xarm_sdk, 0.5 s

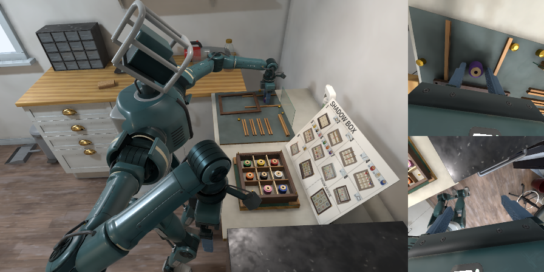R 299 -379 309, 0 1 -100, 0 -100 -1, 110. L 471 581 32, 0 -1 -100, 20 -98 1, 45. Base. Camera 355 -660 834, -16 73 -67, 98 17 -5
right.set_servo_cartesian([299.5, -379.5, 309.4, -179.7, -0.1, 0.1])
right.set_gripper_position(850)
left.set_servo_cartesian([470.8, 580.5, 31.6, 179.5, -0.2, 11.5])
left.set_gripper_position(349)
base.move(0.0, 0.0, 0.0)

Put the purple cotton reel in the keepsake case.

left.set_servo_cartesian([470.8, 580.5, 32.9, 179.5, -0.2, 11.5])
left.set_gripper_position(0)
base.move(-0.2, 0.1, 0.0)
